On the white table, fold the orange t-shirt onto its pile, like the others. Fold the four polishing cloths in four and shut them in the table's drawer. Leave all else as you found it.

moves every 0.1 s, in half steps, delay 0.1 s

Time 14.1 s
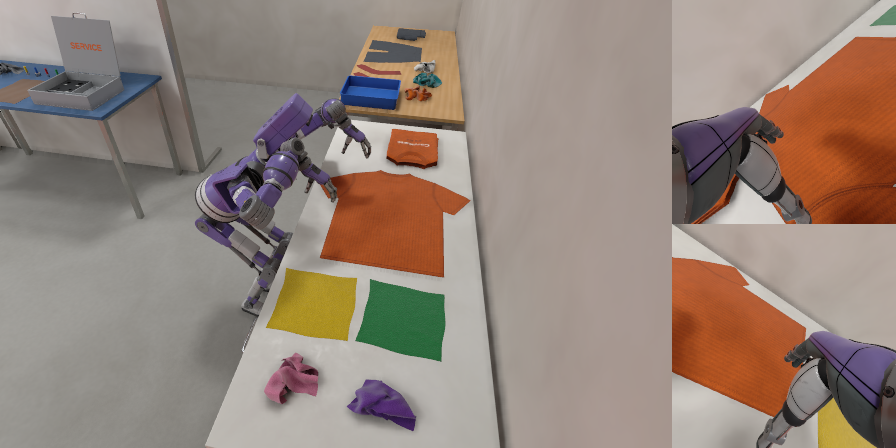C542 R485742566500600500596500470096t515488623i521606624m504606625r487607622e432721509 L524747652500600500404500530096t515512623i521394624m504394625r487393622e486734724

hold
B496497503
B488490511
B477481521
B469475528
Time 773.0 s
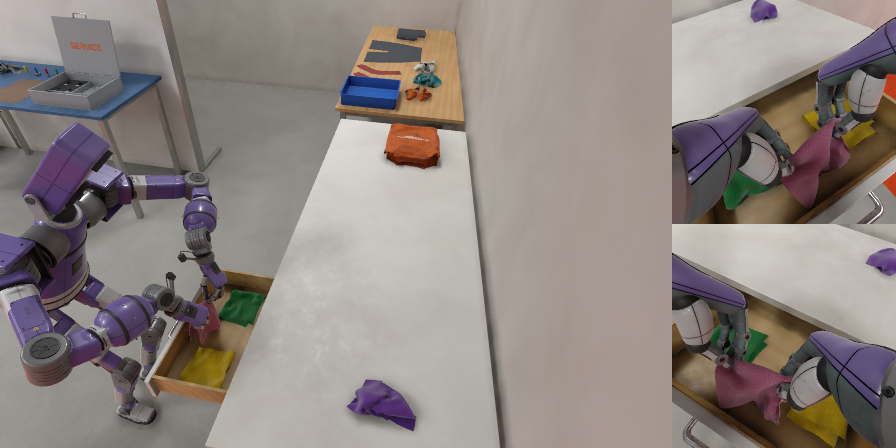C542 R384786445470589534594534494000t516547621i520559626m504555625r488550621e332719369 L388786466460589480412468534000t518456622i522443626m505446625r488451621e365731557

R504510499502500506500 L504510499500500506500
R502506499
L500502500
hold
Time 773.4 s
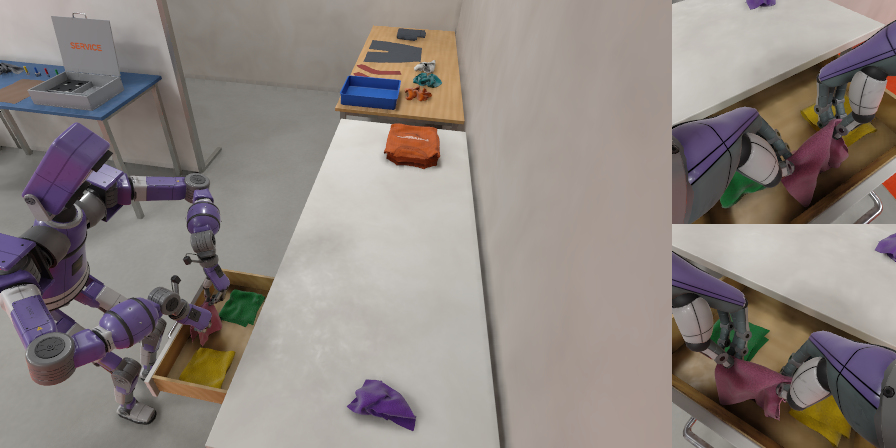C542 R384788444467588535593537494000t516547621i520559626m504555625r488550621e333720369 L389787466456588480413464534000t518456622i522443626m505446625r488451621e365731557

hold
hold
hold
hold
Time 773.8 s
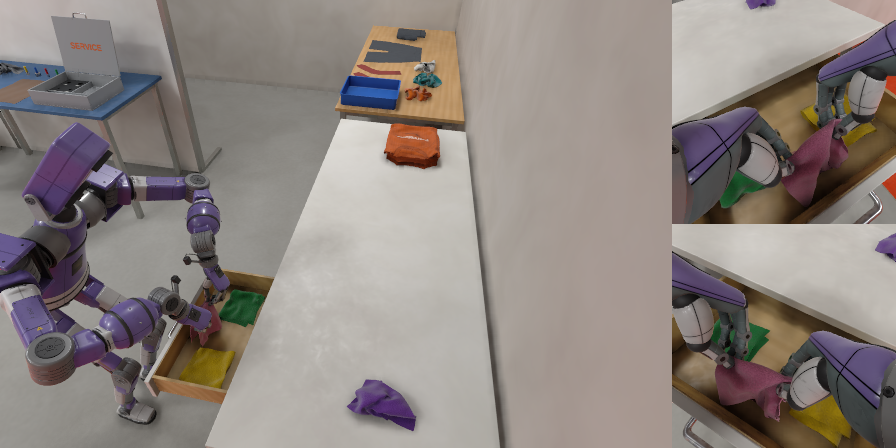C542 R384788444467588535593537494000t516547621i520559626m504555625r488550621e333720369 L389788466456588480413464534000t518456622i522443626m505446625r488451621e365732557

hold
hold
hold
hold
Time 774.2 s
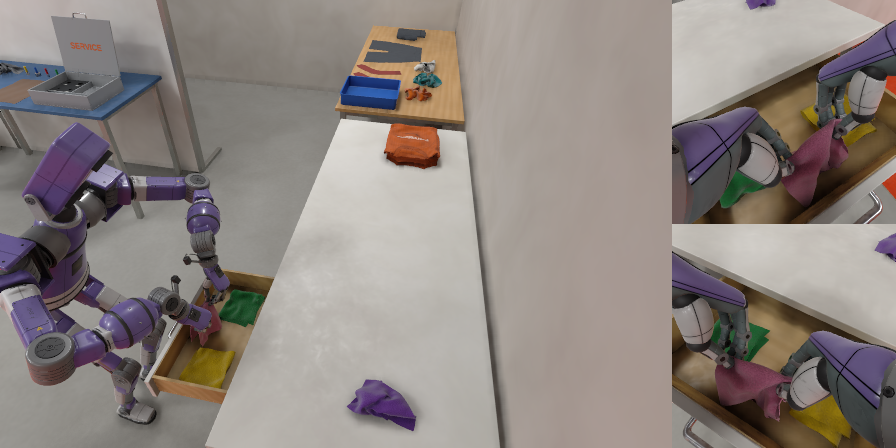C542 R384788444467588535593537494000t516547621i520559626m504555625r488550621e333720369 L389788466456588480413464534000t518456622i522443626m505446625r488451621e365732557

R498500501 L498500501
R494500500499500503500 L494500500501500502500
R489500500 L490500502
R487502500501500504500 L487502500501500504500
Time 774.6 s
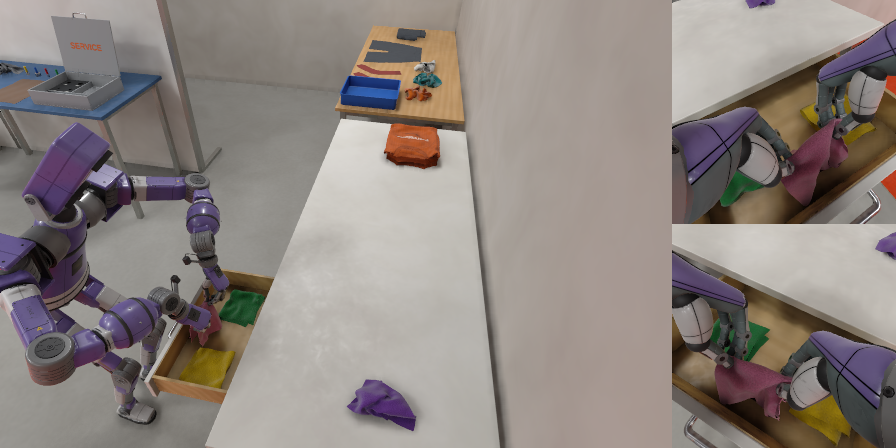C542 R383788444466588534592538494000t516547621i520559626m504555625r488550621e333720369 L387788466456588481413464534000t518456622i522443626m505446625r488451621e365732557

R487502500501500504500 L487502500
R489502500 L487502500501500504500
R489502500500498504500 L490502502501498504500
R490504502 L490504502500498504500
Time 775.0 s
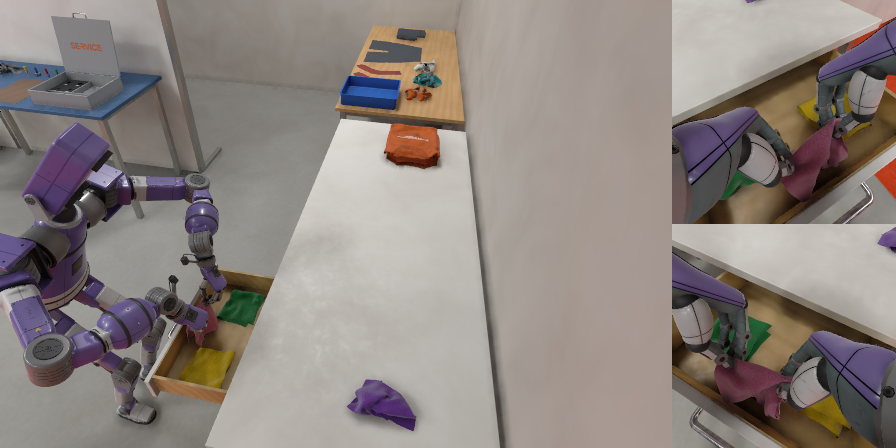C542 R380788444464586535591541494000t516547621i520559626m504555625r488550621e332720369 L385788466454586481414461533000t518456622i522443626m505446625r488451621e365732557

R492506501500500504500 L492506501500500504500
R494508500502500506500 L494508500501500504500
R496510500501500504500 L497510499501500504500
R500512500501500502500 L500512500
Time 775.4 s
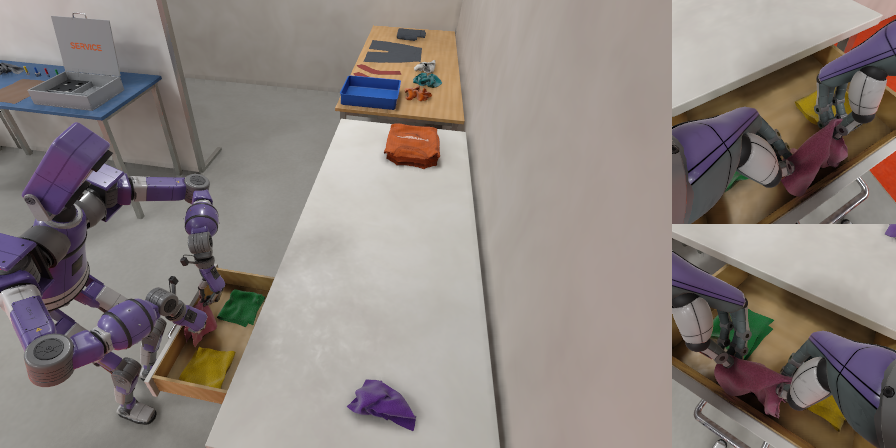C542 R379790444461585535590543495000t516547621i520559626m504555625r488550621e332721369 L383790466451585481415458533000t518456622i522443626m505446625r488451621e365733557

R503510501 L502512499
R506510500 L504510500
R508508497 L506508500
R508506497 L509506497
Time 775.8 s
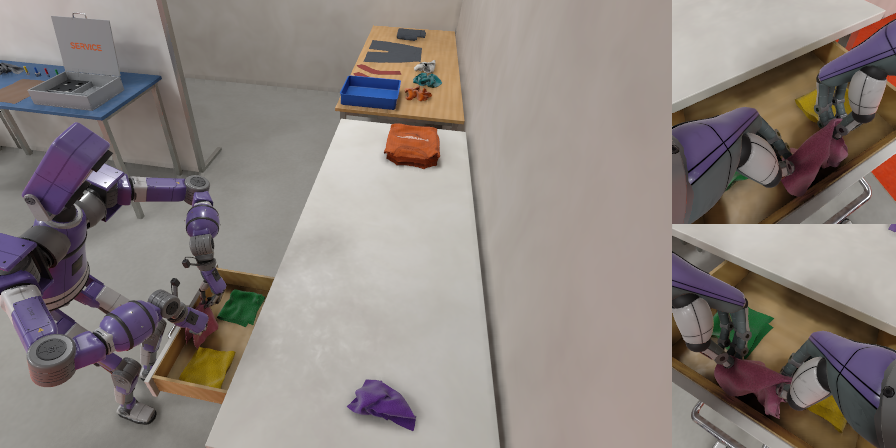C542 R380792444461585535590544495000t516547621i520559626m504555625r488550621e332722369 L384792467451585481415458533000t518456622i522443626m505446625r488451621e365734556

R510502498 L511502496
R512500498 L512500498
R512500498 L512500498
R512500498 L512500498
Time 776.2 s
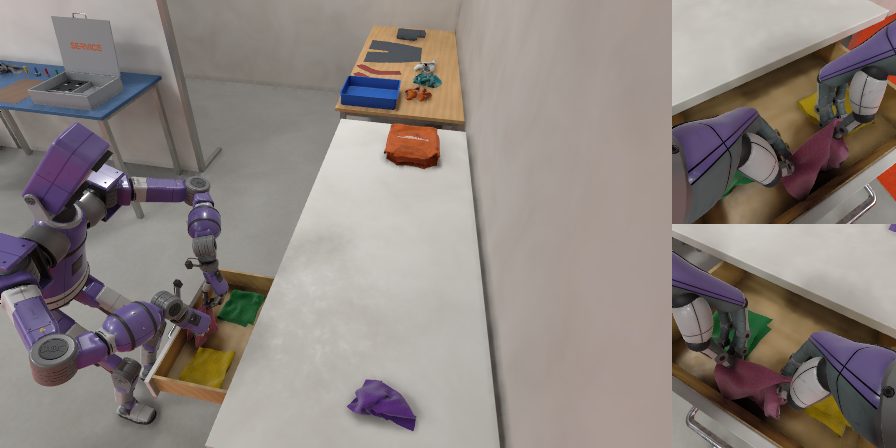C542 R382792444461585535590544495000t516547621i520559626m504555625r488550621e333722370 L387792466451585481415458533000t518456622i522443626m505446625r488451621e365734555

R510500498 L510498498
R510500498 L512500498
R512500498 L512500498
R512500498 L512500498
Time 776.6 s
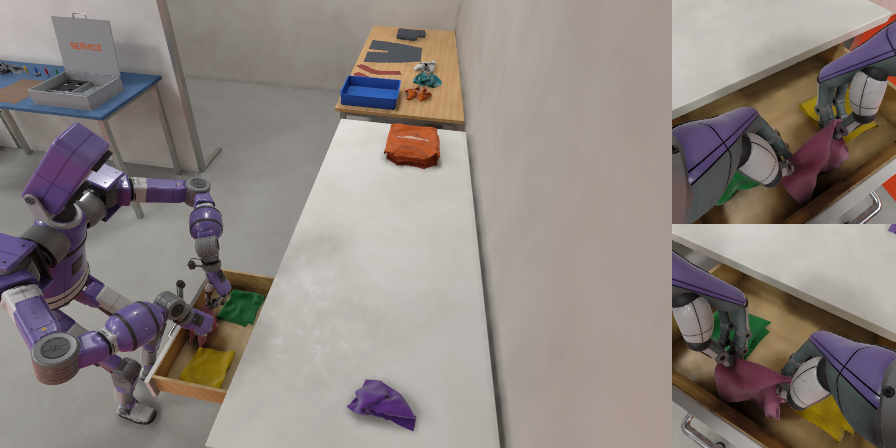C542 R385792443461585535590544495000t516547621i520559626m504555625r488550621e334722371 L389792465451585481415458533000t518456622i522443626m505446625r488451621e366734554

R512500498 L512500498e506492493
R512500498 L510500498
R510500498 L510500498
R512500498 L512502498
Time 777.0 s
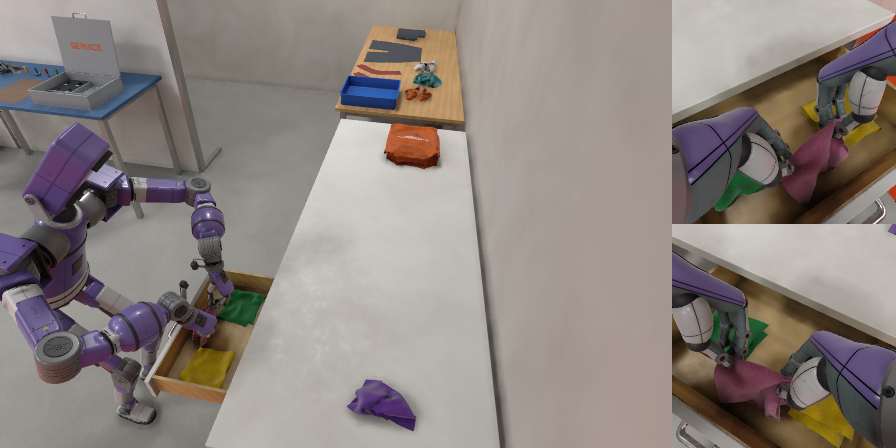C542 R387792443461585535590544495000t516547621i520559626m504555625r488550621e335722372 L391792465451585481415458533000t518456622i522443626m505446625r488451621e367733553

R512502498 L512502498
R510502498 L512500498
R512502498 L512500498
R512500498 L510502498
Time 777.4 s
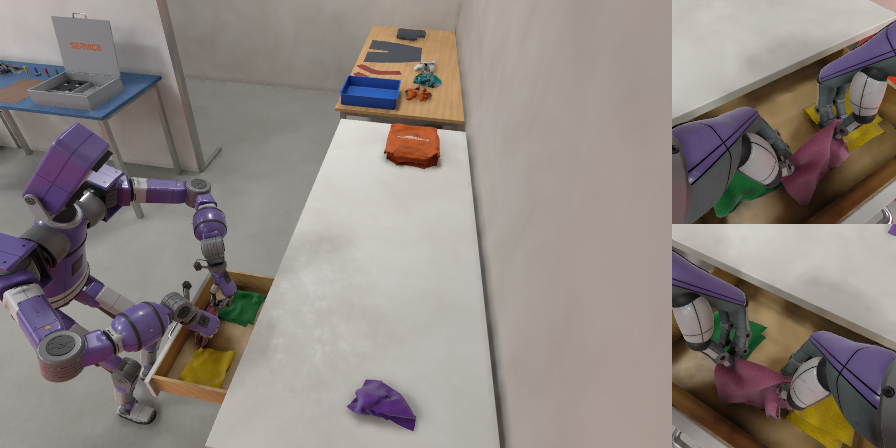C542 R390792443461585535590544495000t516547621i520559626m504555625r488550621e336722373 L394792465451585481415458533000t518456622i522443626m505446625r488451621e367733551

R510502498 L510502498
R512502498 L512502498
R512502498 L512502498
R510502498 L512502498
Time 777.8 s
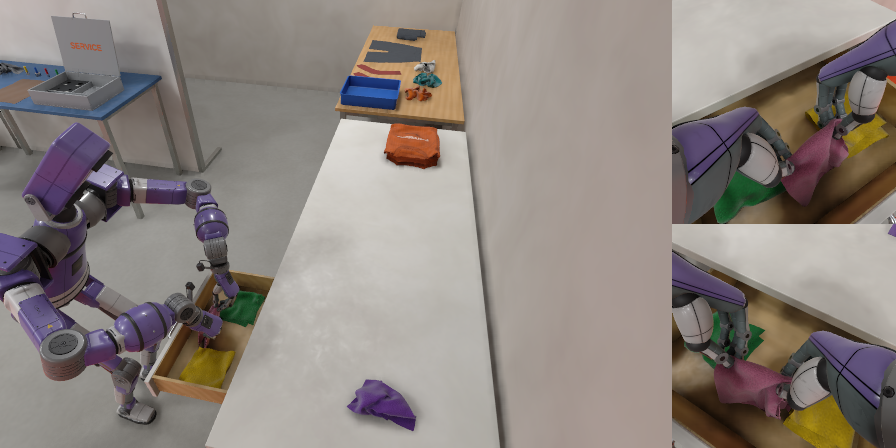C542 R392793442461585535590544495000t516547621i520559626m504555625r488550621e337723374 L396793464451585481415458533000t518456622i522443626m505446625r488451621e368733550

R510504498 L510502498
R512504498 L510504498
R512502498 L512504498
R510502498 L512504498
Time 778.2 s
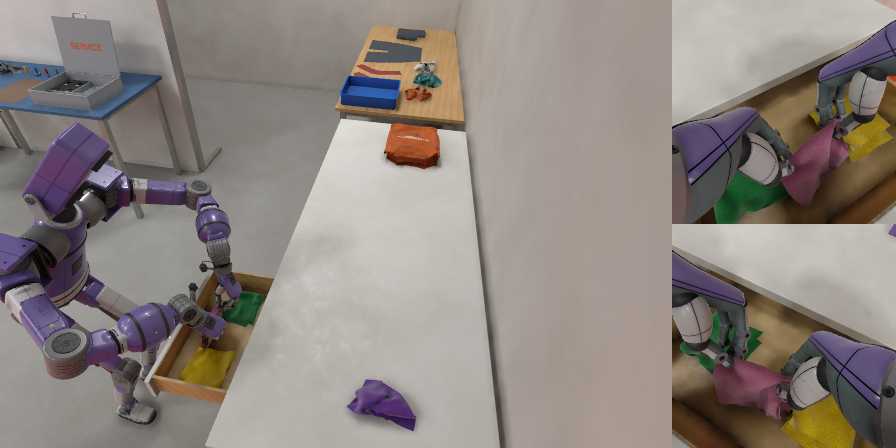C542 R394793442461585535590544495000t516547621i520559626m504555625r488550621e338723375 L399794464451585481415458533000t518456622i522443626m505446625r488451621e368734549

R510504498e507494506 L510504498
R512504498 L510504498
R512504498 L510504498
R509506497 L510504498
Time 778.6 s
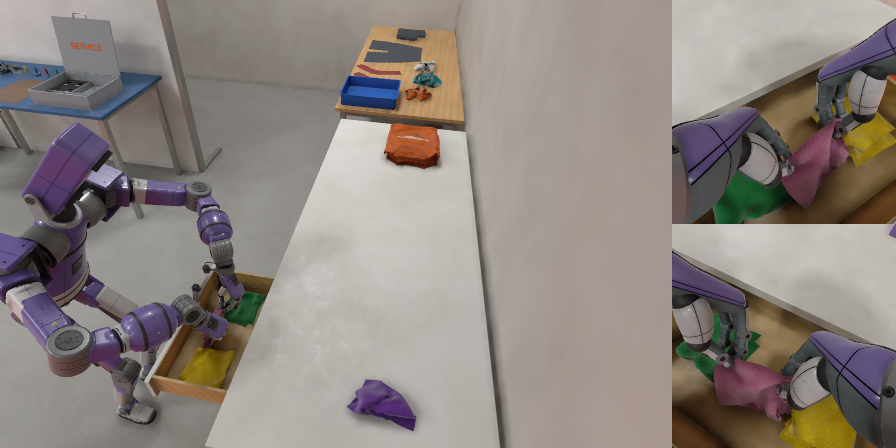C542 R397794441461585535590544495000t516547621i520559626m504555625r488550621e339723376 L401794463451585481415458533000t518456622i522443626m505446625r488451621e369734547

R508504497 L509504497
R508502497 L508502497
L504502499
hold
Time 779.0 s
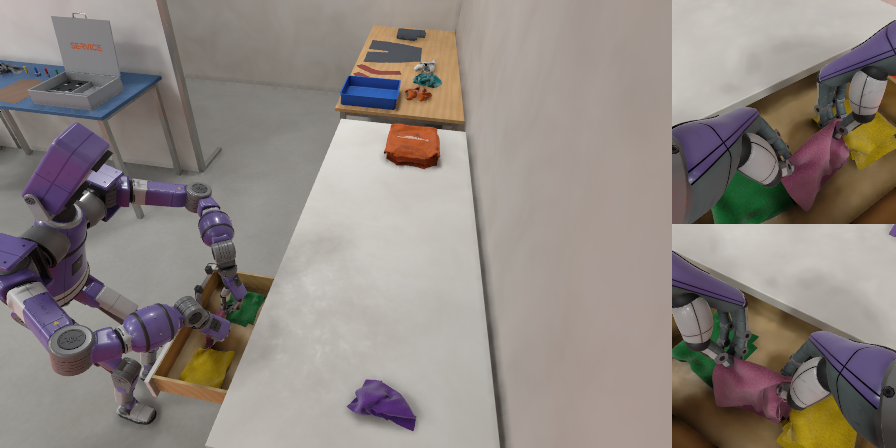C542 R398795441461585535590544495000t516547621i520559626m504555625r488550621e340723377 L402795463451585481415458533000t518456622i522443626m505446625r488451621e369734546

hold
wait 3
R502502499 L503500501
R504502500 L504502500
R506504500499500498500 L508504499499500498500
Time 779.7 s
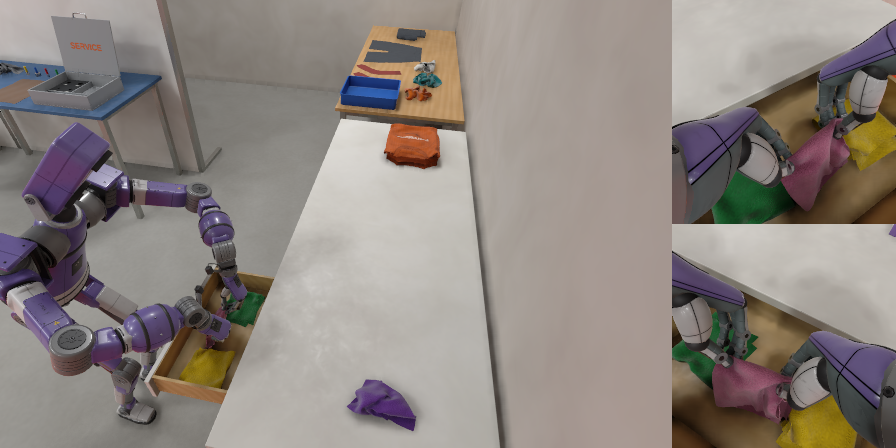C542 R399795441461585535590544495000t516547621i520559626m504555625r488550621e340723378 L403795463451585481415458533000t518456622i522443626m505446625r488451621e369734546

R510506498499500496500 L510506498
R510506498 L510506498501500497500
R510506498500500496500 L508506497500500496500
R509506497 L509506497
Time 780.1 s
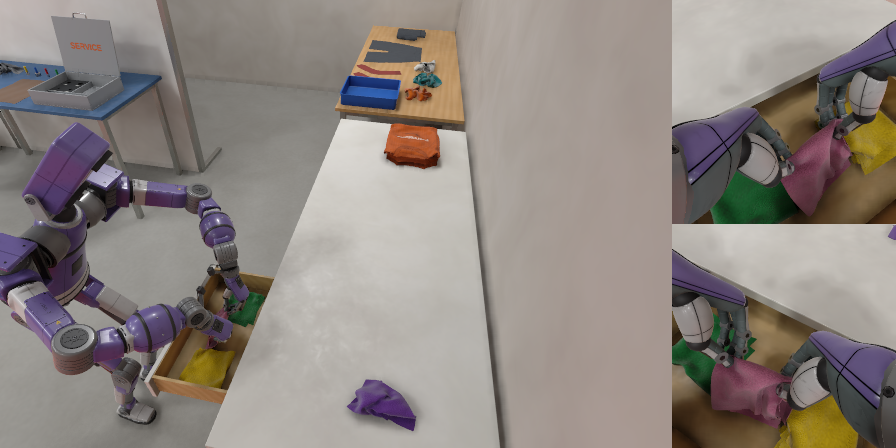C542 R401796441463586535591541495000t516547621i520559626m504555625r488550621e340724378 L405796463453586481414460533000t518456622i522443626m505446625r488451621e369735545

R509506497499500496500 L510506498499500498500
R510504498 L510506498499500496500
R508506499499500498500 L508506499
R508506499500500496500 L508506499499500496500
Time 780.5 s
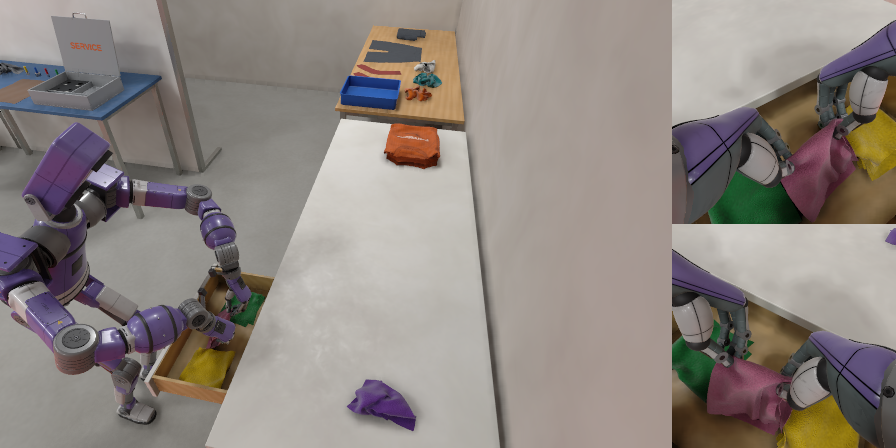C542 R403798440464587534592540495000t516547621i520559626m504555625r488550621e341725379 L407798462455587481414462533000t518456622i522443626m505446625r488451621e369736544

R508506499 L508506497
R508508499499502496500 L508508497500500496500
R508508499 L508508499
R508508499500500496500 L508508499499500496500
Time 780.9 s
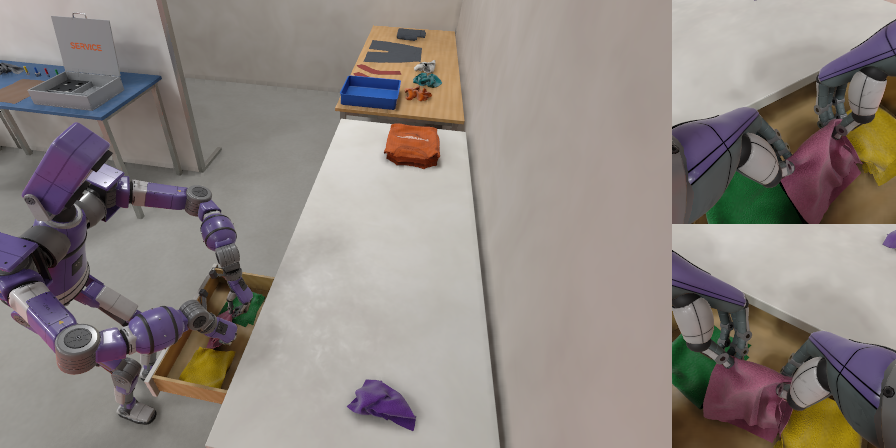C542 R405799440467588534593537494000t516547621i520559626m504555625r488550621e341726380 L409799462457588481413464533000t518456622i522443626m505446625r488451621e369736543

R508506499 L510506498499500496500
R508506497499500496500 L508506499
R508506497499500496500 L508506499500500496500
R508508497498500494500 L508508497500500494500
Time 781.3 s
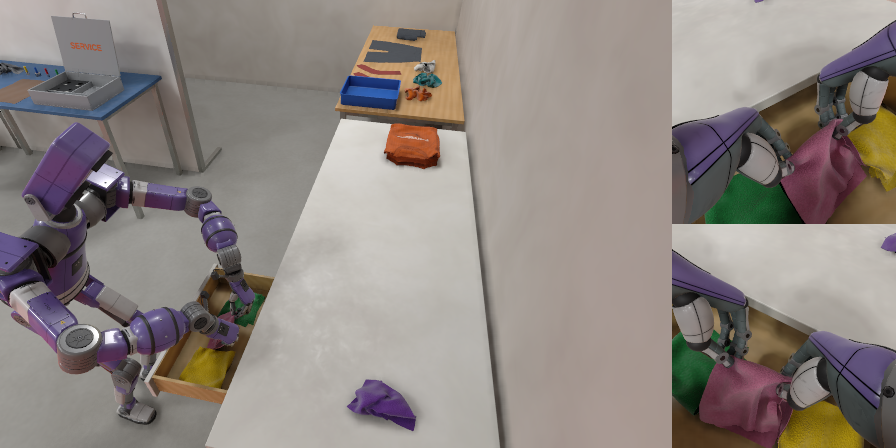C542 R406801439469589534594535494000t516547621i520559626m504555625r488550621e341727380 L411801462459589480412467534000t518456622i522443626m505446625r488451621e369737543

R508508499500500494500 L508508497498500494500
R508508499500500494500 L506508498499500496500
R508510499 L506508500499500496500
R506510498499500496500 L506510498500500494500
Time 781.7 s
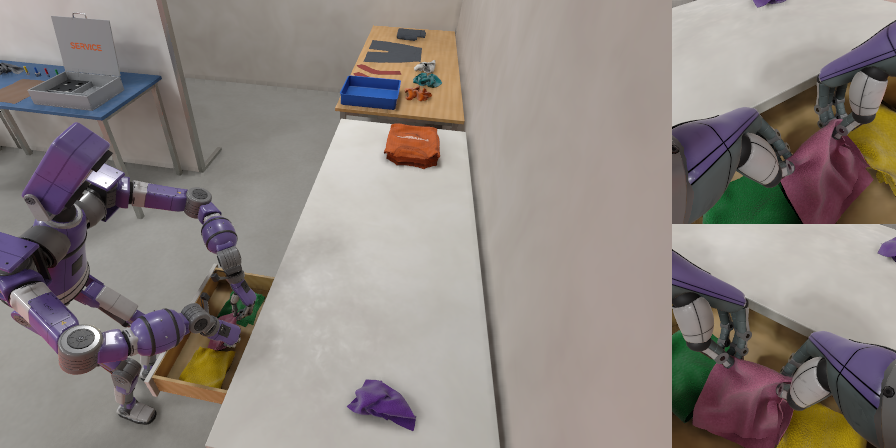C542 R408803439473590533595531494000t516547621i520559626m504555625r488550621e341728381 L412802461462590479411470534000t518456622i522443626m505446625r488451621e369738542

R506510498500500494500 L506510500500500494500
R506508500500500494500 L506508498498500494500
R506508500498500494500 L506510500498500494500
R506508500498500494500 L506510500500500494500
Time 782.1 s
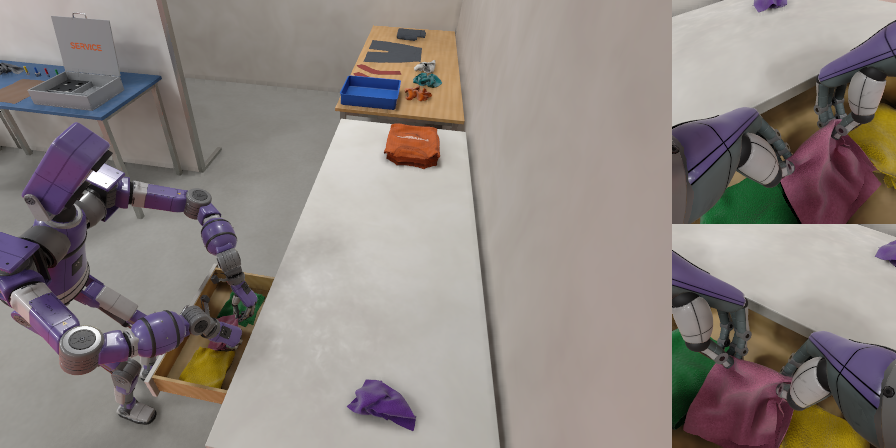C542 R410805439476592532596527493000t516547621i520559626m504555625r488550621e341729381 L414805461466592479410475534000t518456622i522443626m505446624r488451621e368739542

R504510499500500494500 L506510500500500494500e502498499
R504510499500500494500 L506510498498500494500
R504510499498500494500 L504510499498500494500
R504510500498500494500 L502510499
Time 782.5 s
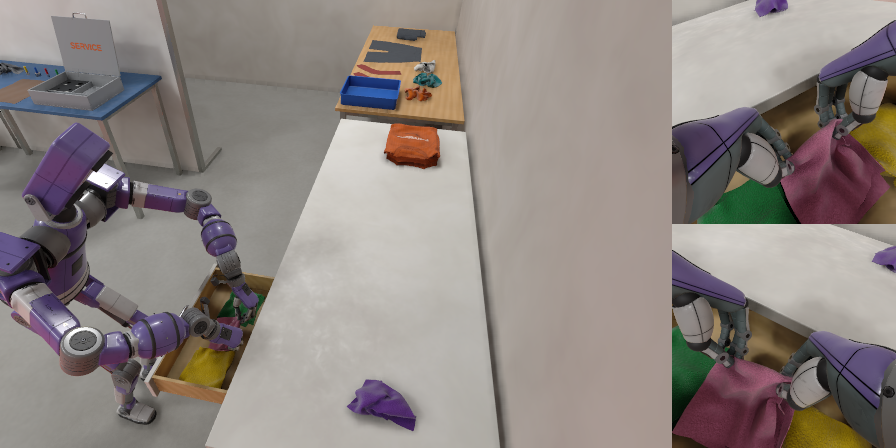C542 R411807439480593532597523493000t516547621i520559626m504555625r488550621e341730381 L415807460470593478409479535000t518456622i522443626m505446624r488451621e368740542

R504512499 L504510499500500496500
R502512499500500496500 L504510499500500494500
R502510499500500496500 L502512499
R502510499499500496500 L503512501499500496500
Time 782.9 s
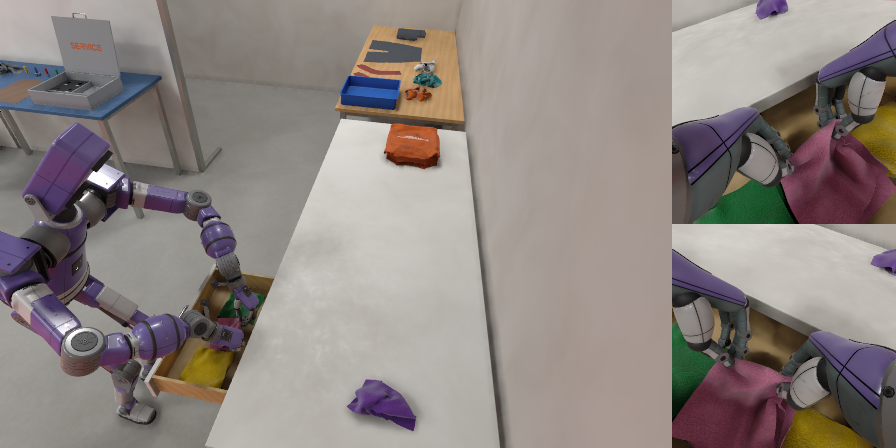C542 R412809438484594531598520493000t516547621i520559626m504555625r488550621e340732381 L416809460473594478408482535000t518456622i522443626m505446624r488451621e368741542

R504512499499500496500 L502510499
R503512501 L503510501499498496500
R502512499500500496500 L502512499
R502512499 L502512499499500496500
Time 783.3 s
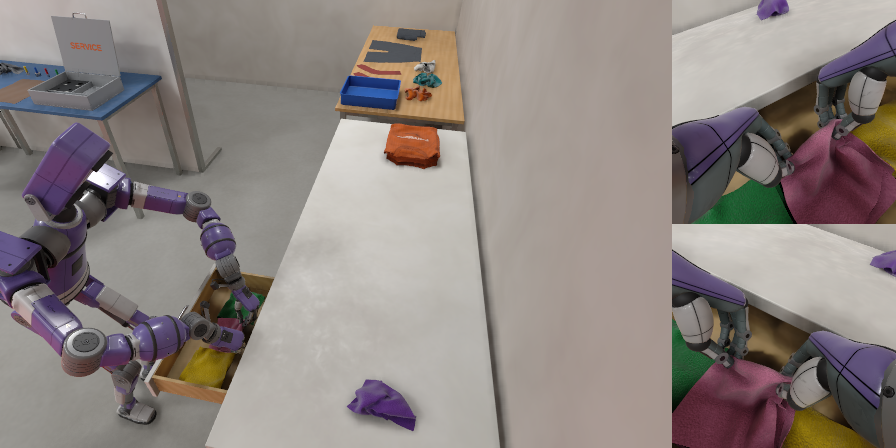C542 R412812438486594531598517493000t516547621i520559626m504555625r488550621e340733382 L416812460475594477407484534000t518456622i522443626m505446624r488451621e367743542

R502510499499500496500 L502512499
R503510501 L501512502500500496500
R500510500499500498500 L500510500
R499510498499500498500 L502508499
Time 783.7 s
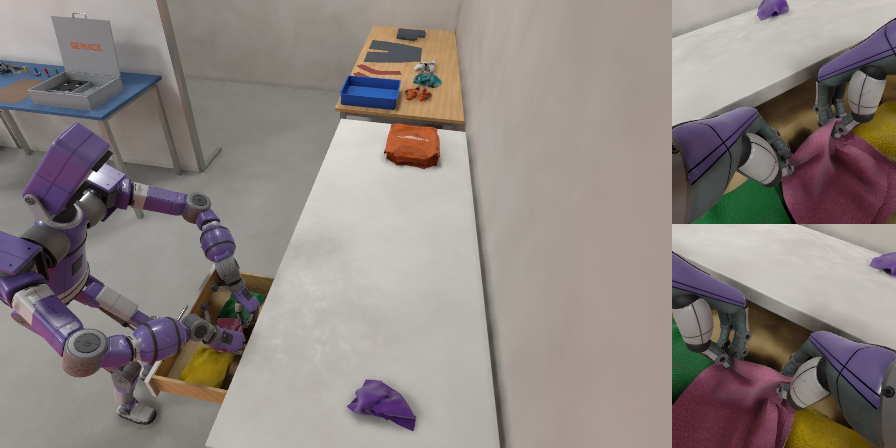C542 R413814438488595530599515493000t516547621i520559626m504555625r488550621e340735382 L417814460478595477407487535000t518456622i522443626m505446624r488451621e366744542

R499506498499500498500 L502506499499500498500
hold
hold
hold
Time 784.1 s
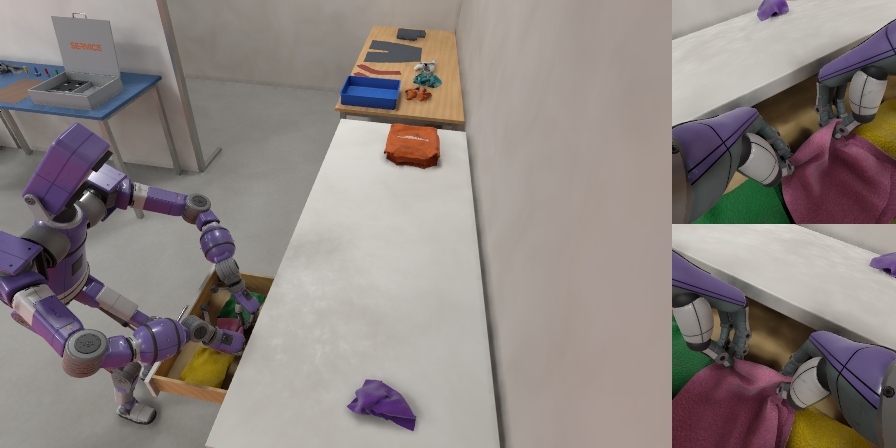C542 R413815438489595530599514493000t516547621i520559626m504555625r488550621e340735382 L417815460478595476407488535000t518456622i522443626m505446624r488451621e366744541

R500502500t503518491i500481492m500494497r500503501 Lt501479489i497518492m499505497r499497501
Rt500498499i500495497m500504499r499511501 L500502500t499498498i498503497m499495500r500492500
R502502499t499481503i500507499m500513500r500516500 Lt498516502i499491499m499487501r500482500
R502502499t498477503i499510499m500514500r500512500 L500502500t499520502i502488499m500485501r501485500
Rt499476503i499512500m501513501r501509499 Lt498522502i502486500m500488500r500491500
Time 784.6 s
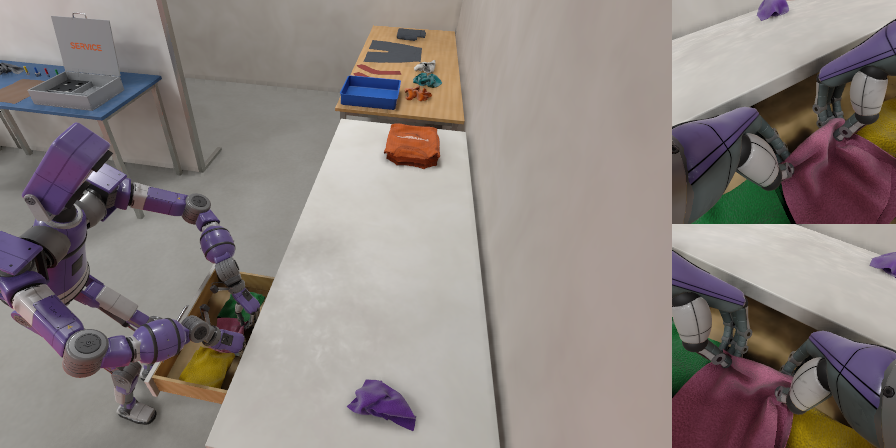C542 R413815438488595530599514493016t515533623i521564625m504565625r487564622e340736383 L417815460478595477407488535016t516467623i520437625m504435625r488436622e366745541

Rt500489501i500506500m500505500r500506500 L500502500498500501500t499510501i501493500m500495500r500494500
Rt500498500i500501500m500501500 Lt500503500i500499500m500499500
Rt500502500 Lt500499500
Rm500499500 Lm500501500
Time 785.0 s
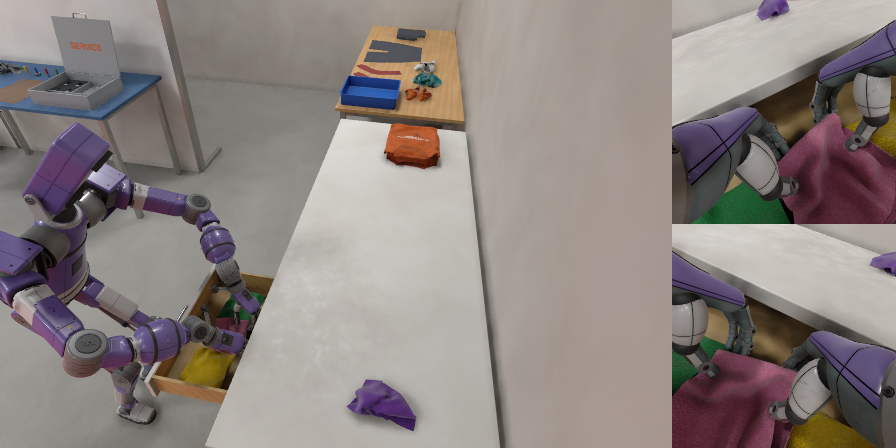C542 R413815438489595530599514493031t515524624i521569625m504570625r487570622e340736383 L417815460478595476407488535031t515476624i521431625m504430625r488430622e366745541

Lt500496500i500499500r500503500
Lt501492499i500502500m500502500r500504500
Lt501487497i500505499m500503499
Lt501488497m500503499r500502500
Lt500495499r500502500
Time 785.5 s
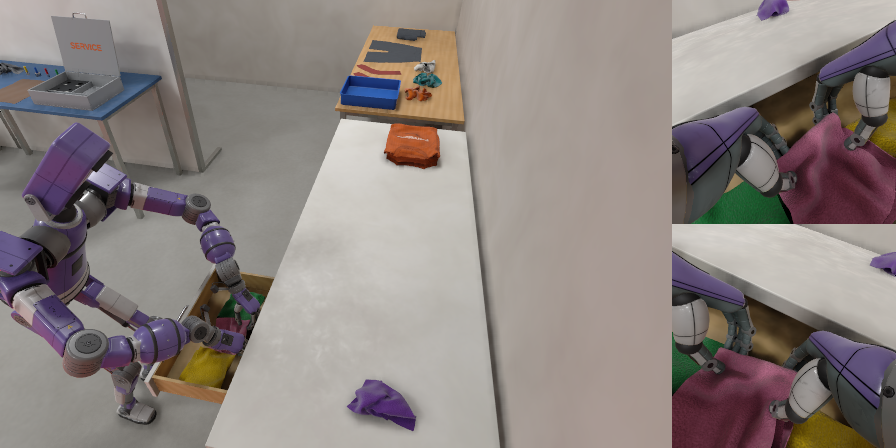C542 R413815438489595530599514493031t515524624i521569625m504570625r487570622e340736383 L417815460478595476407488535016t516465622i521434624m504433624r488434622e366745542

Lt499511503i500496501m500498501r500496500
hold
hold
hold
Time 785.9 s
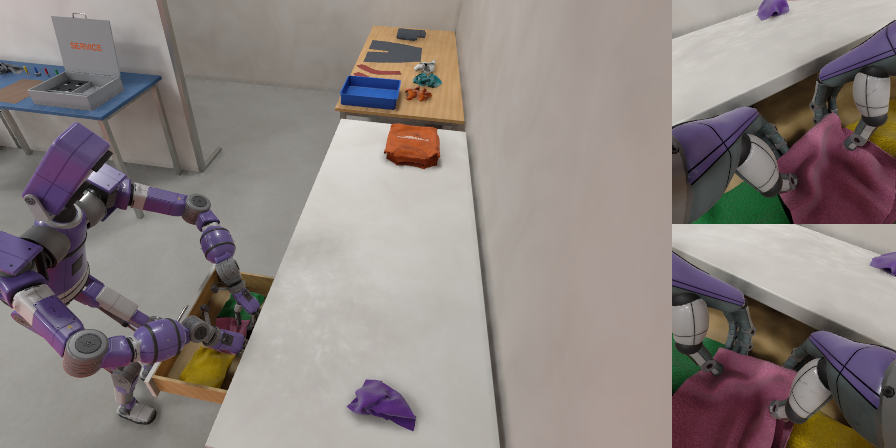C542 R413815438489595530599514493031t515524624i521569625m504570625r487570622e340736383 L417815460478595476407488535029t515475625i521431625m504431625r488430622e366745542

Lt500501500
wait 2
R500500500501500497500 L500498500
R500496500 L500496500
R500492500 L500492500
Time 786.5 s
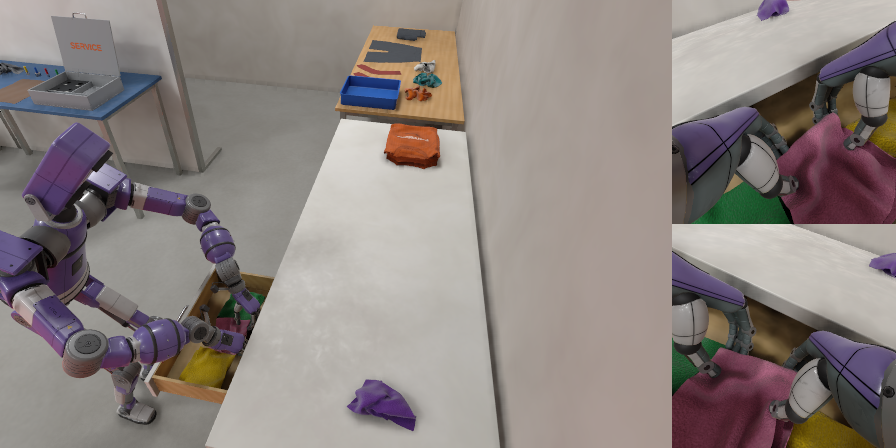C542 R413815438490595530599513493031t515524624i521569625m504570625r487570622e339736382 L417815460478595476407488535030t515475625i521431625m504431625r488430622e366745542

R500490500 L500490500501500497500
R500490500 L500488500
R500488500499500498500 L502488499
R500488500 L502488499
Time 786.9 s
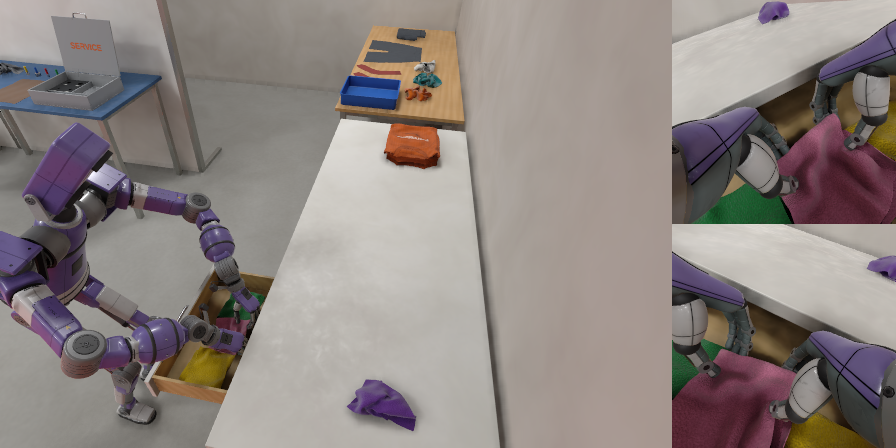C542 R413813438490595530599513493031t515524624i521569625m504570625r487570622e339735381 L417813460479595476407488535030t515475625i521431625m504431625r488430622e366744542

R499488498 L500488500499500498500
R499488498499500498500 L501488502
R500488500 L501488502499500498500
R502488499 L500488500
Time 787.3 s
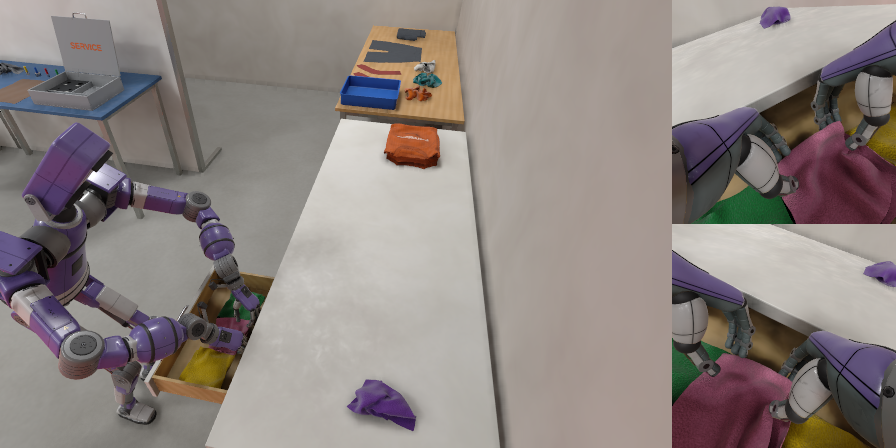C542 R413810438491595530599511493031t515524624i521569625m504570625r487570622e339734380 L417810460480595476407490535030t515475625i521431625m504431625r488430622e366743543

R502488499 L500490500
R500488500501500497500 L500490500499500498500
R500488500 L500488500
R499492498 L500490500
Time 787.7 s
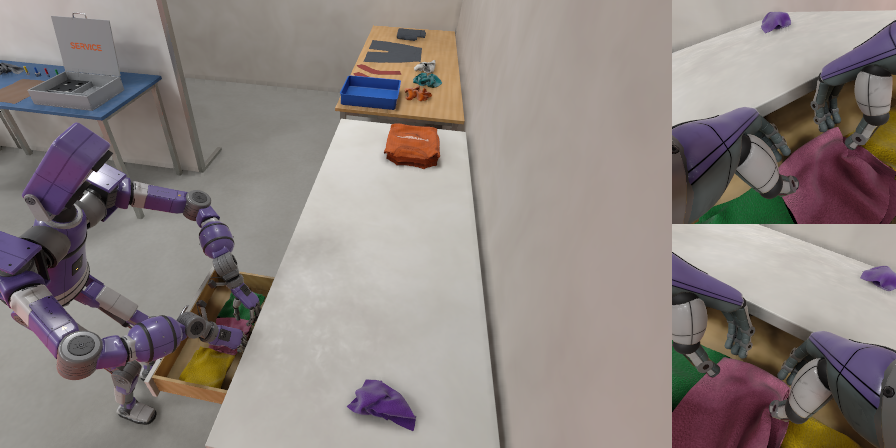C542 R413808438492595530599510493031t515524624i521569625m504570625r487570622e338733379 L417808460481595476407491535030t515475625i521431625m504431625r488430622e366742544

R500494500 L500494500
R500498500 L500498500
hold
hold
hold
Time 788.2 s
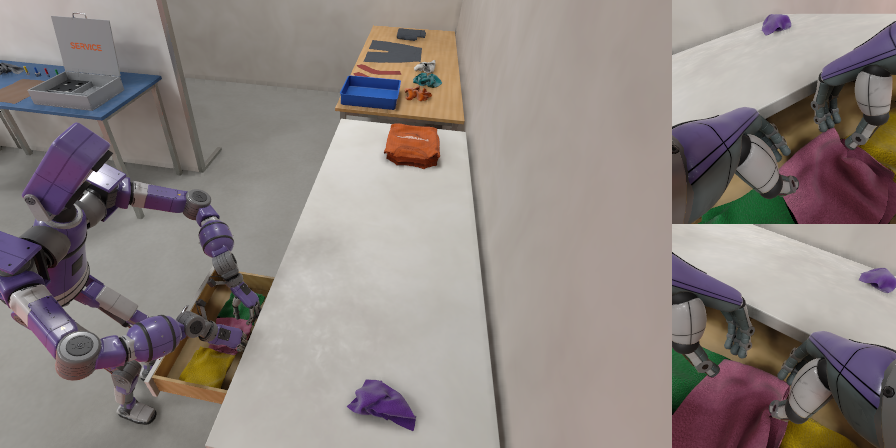C542 R413807438492595530599510493031t515524624i521569625m504570625r487570622e338732379 L417807460481595475407491535030t515475625i521431625m504431625r488430622e366742545

R496494500 L496494501
R492488501 L492488503
R489480500 L491480505e502486512
R485474499 L488474507e502482516
R482466498498500501500 L486466509
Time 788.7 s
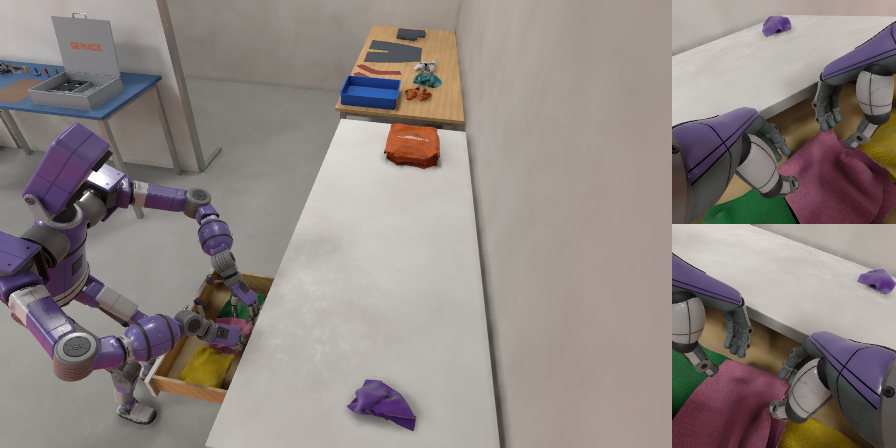C542 R411804438493595530599510493031t515524624i521569625m504570625r487570622e337730376 L416804461482595475407491535030t515476625i521431625m504431625r488430622e367739547

R482462498 L483464511502500499500
R484460497 L484462510
R485462495 L489462510
R489460493497500499500e495472487 L493460509502500499500
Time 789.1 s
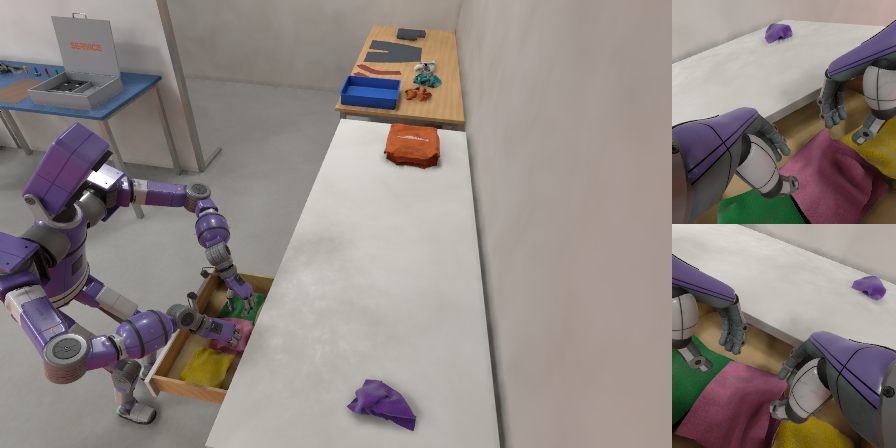C542 R408796437492595529599510493031t515524624i521569625m504570625r487570622e335726373 L413796463482595476407491535030t515476625i521431625m504431625r488430622e366736552

R489460493496500500500 L493460511503500497500
R491458493495498498500 L493460511503500497500
R490460491495498498500 L494460513505500496500
R491460488493500498500 L496458512505502496500
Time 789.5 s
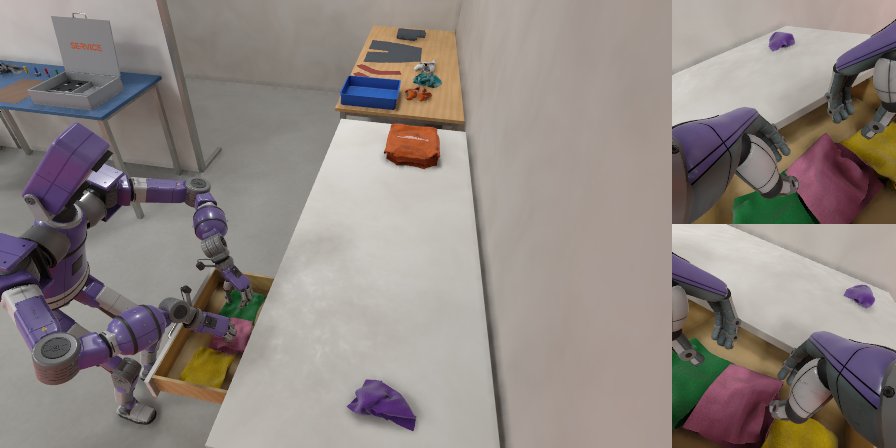C542 R405787435494596526599508493031t515524624i521569625m504570625r487570622e333721370 L411787466484596478406493534030t515476625i521431625m504431625r488430622e366732555

R491460488493500498500 L499460513504502494500
R493460488493498498500 L497460516505502496500e501472515
R493460488495498498500 L497460516505500496500
R495464487495500498500 L499464513505500496500
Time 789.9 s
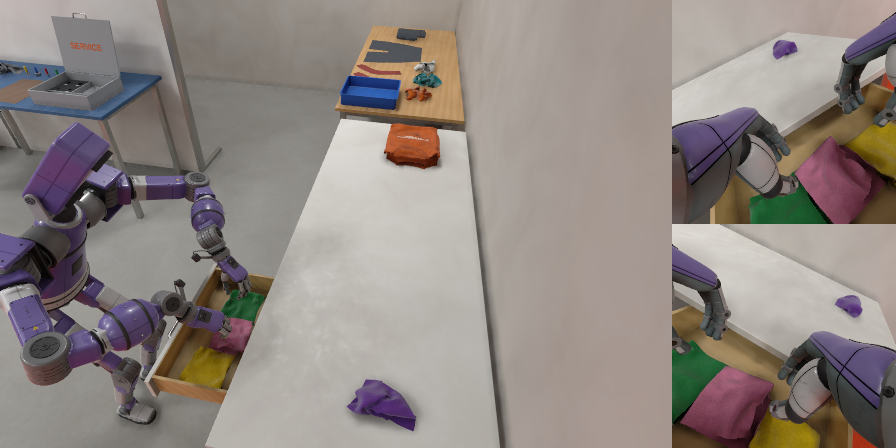C542 R404779432495598522600506493031t515524624i521569625m504570625r487570622e331716368 L411778469488597482407495535030t515476625i521431625m504431625r488430622e366727558

R495468487495500498500 L500468511505500496500
R497476491 L502476510
R498484494497500499500 L503482508501500497500
R499492496498500501500
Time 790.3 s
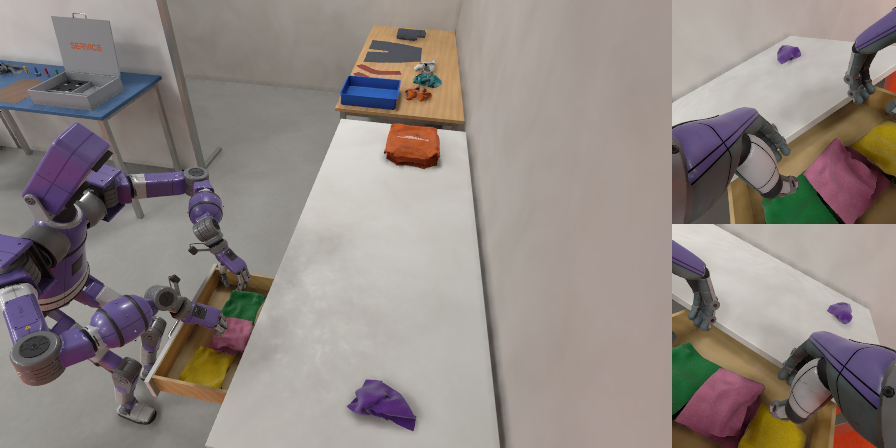C542 R403772430497598519600505493031t515524624i521569625m504570625r487570622e330713366 L411772471490598484406496535030t515476625i521431625m504431625r488430622e366725559

hold
hold
hold
B503499499
B511497496
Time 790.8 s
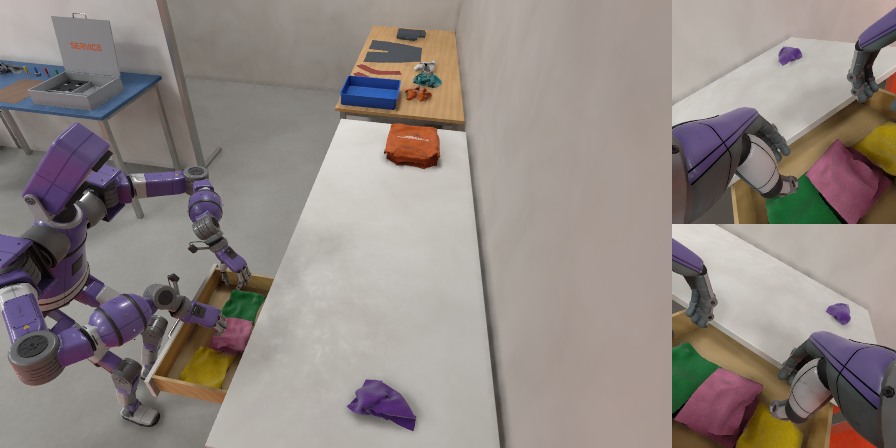C542 R403772430496598518600505493031t515524624i521569625m504570625r487570622e330713366 L411772472491598484406497535030t515476625i521431625m504431625r488430622e366724559

B522494491
R506504498 B533490486
B544487482
B552484479
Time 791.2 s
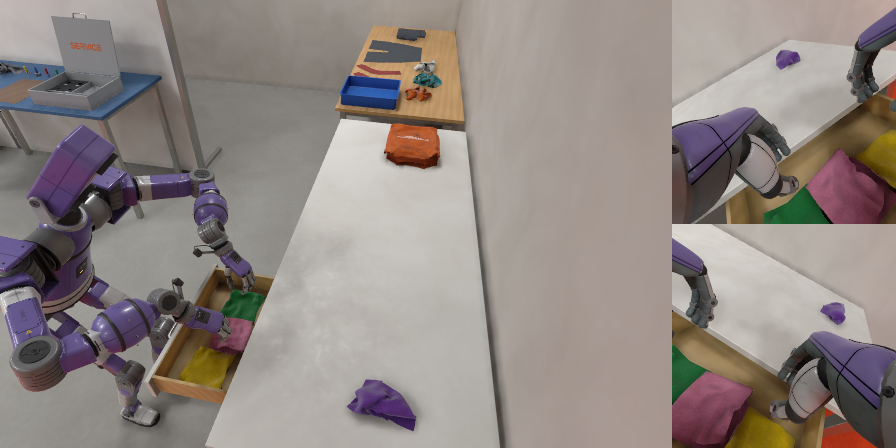C542 R411771421497598518599505490031t515524624i521569625m504570625r487570622e338713358 L420772462491598484407497538030t515476625i521431625m504431625r488430622e381725549

B558482476
B561481474
B564480473
B562481475
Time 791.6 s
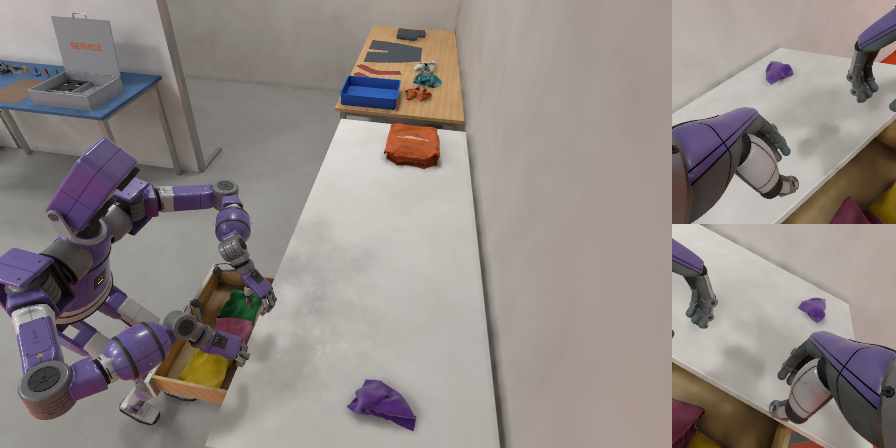C542 R430772398498598518598505483031t515524624i521569625m504570625r487570622e352713340 L442772439489598485410497544030t515476625i521431625m504431625r488430622e410724528

B560481475
B555483477
B547485480
B539488484
